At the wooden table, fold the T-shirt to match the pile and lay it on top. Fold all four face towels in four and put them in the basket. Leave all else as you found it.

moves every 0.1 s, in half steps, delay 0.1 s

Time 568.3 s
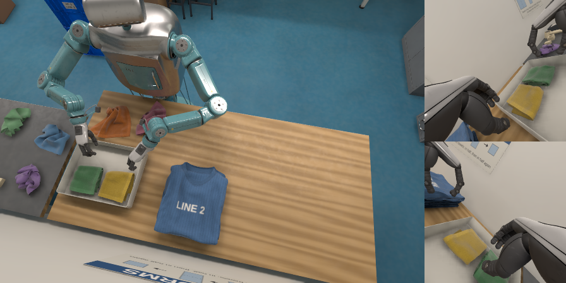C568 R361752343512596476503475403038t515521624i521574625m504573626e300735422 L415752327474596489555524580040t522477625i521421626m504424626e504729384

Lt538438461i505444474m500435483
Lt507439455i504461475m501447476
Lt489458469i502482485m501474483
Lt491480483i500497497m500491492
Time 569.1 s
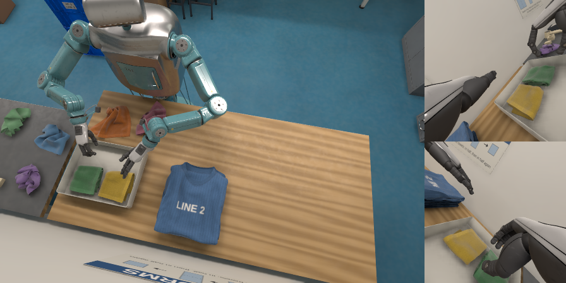C568 R361752343512596476503475403038t515521624i521574625m504573626e301735422 L415752327474596489555524580013t557404582i521378616m504375622e504729384

Lt468545499i499556503m502562454
Lt475533494i501526497m502520463
Lt485518494i500507499
Li500503499m500501494
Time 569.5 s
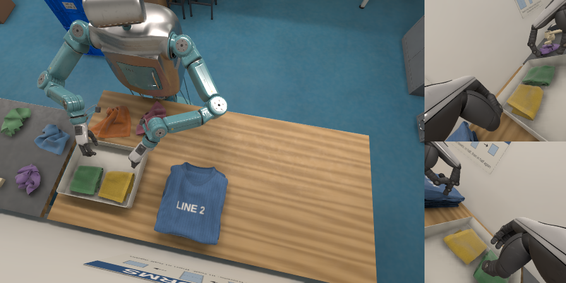C568 R361752343512596476503475403038t515521624i521574625m504573626e301735422 L415752327474596489555524580000t526451584i517446626m506456579e504729384

R500502498i500499500 L498500498500498500500t497503498i500505499m500500497
R501510485498496498500 L490506490496494499500
R506520470497494496500t500501500i500498500m500498499 L478514480491490496500i500502499
R509530453496490493500t501505500i500498500 L466524470487484494500
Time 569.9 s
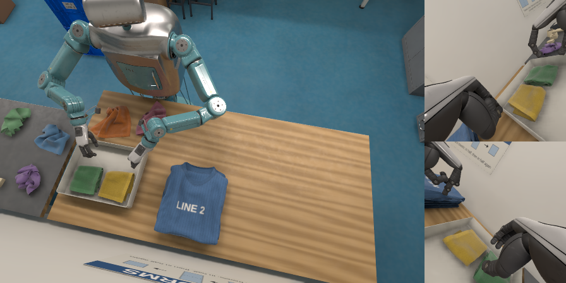C568 R362754341513596475505474403037t515521624i521573625m504573626e301735423 L413753326475596486553525581000t522455581i517451625m506456574e503730384

R511538441494486491500t500502500m500497500 L458530463482478493500
R510542439492484491500t501503500i500498500m500499500 L456532462480474492500i500501500
R511542441492484489500t501508499i500494499m500497500 L458534463480474490500i500502500
R510540447494486489500t501500500i500499500m500499500 L462536465480474490500i500501500
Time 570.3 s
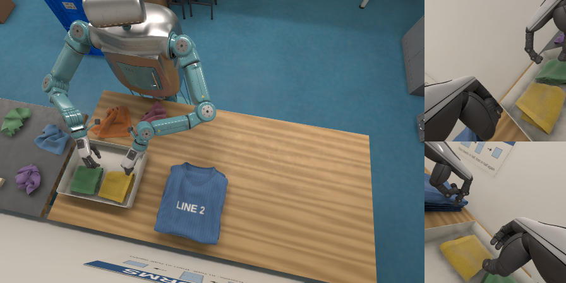C568 R364761329521594473513471405032t515524624i521571625m504571625e305738420 L405759317484595472541533585000t521456581i517452624m506456574e491735381

R511538451494486489500t500505499i500497499m500497499 L467536468478474490500i500499500e434522499
R510538457492484489500t499499501i500500501m500499501 L472536473478474490500
R509536462492486491500t500502500i500499500m500499500 L477536476480476492500
R506534468495490493500t500507498i500495499m500498499 L484536479484482493500
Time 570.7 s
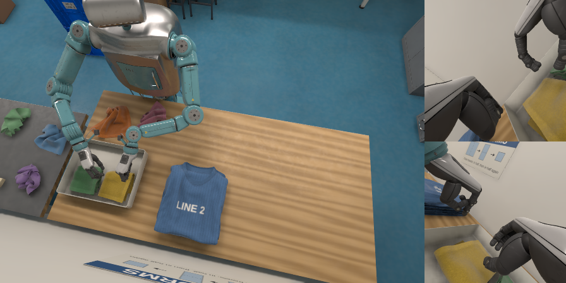C568 R367770319531591472521465409025t515528624i521568625m504568625e309739417 L399767310497590456528543586000t521456581i518454624m506456574e477740381

R507530472495494495500t500501500i500499500m500499500e517494482 L490536482489488496500i500498501
R508532476t500498501e519496482 L493536483
R506530476m500500501e523500483 L493536483
R506528480e526504485 L495538485
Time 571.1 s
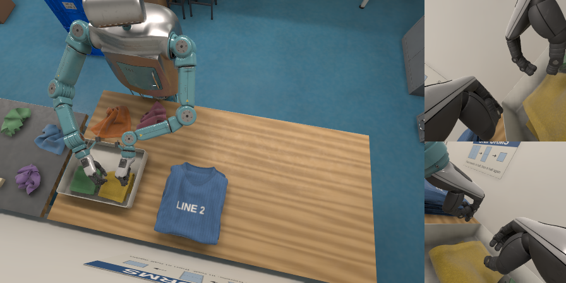C568 R368776313535589471523462410023t515529624i521566625m504568625e314738413 L397774306503587451523547585000t521456581i518453624m506456574e469744382

R505526483500500500500t500499500 L495538487
R506524487 L496534491
R504520491 L499530494
R503516495 L499522496
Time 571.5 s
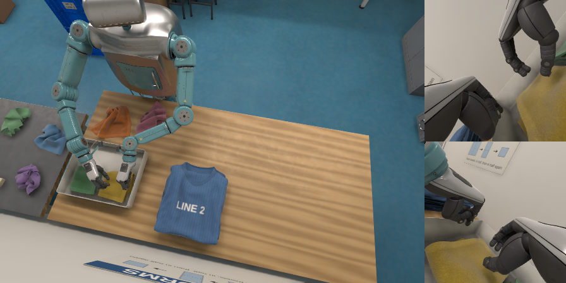C568 R369782309535589471523462410025t515527624i521567625m504567625e319739411 L396782303503587451523547585000t521456581i518452625m506456574e465745383

R500512498 L500514498
R500506500 L500508500
hold
hold
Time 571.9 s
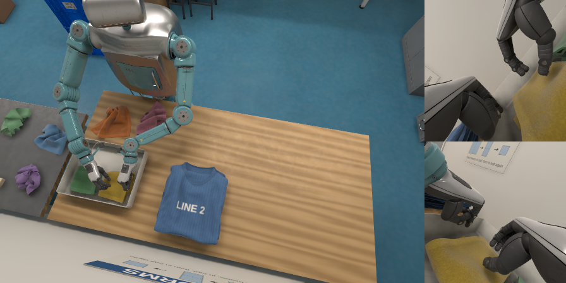C568 R370784309535589471523462410025t515527624i521567625m504567625e320739410 L396785303503587451523547585000t521456581i518452625m506456574e464746384

hold
R502504498t500503500i500499500m500499500 L500504498504500499500
R503510495t500507498i500496499m500498499 L501510494508498498500
R507516493t500501500i500499500m500499500 L500516490514498499500
R506520491t500505499i500497500m500498500 L500520490518498498500
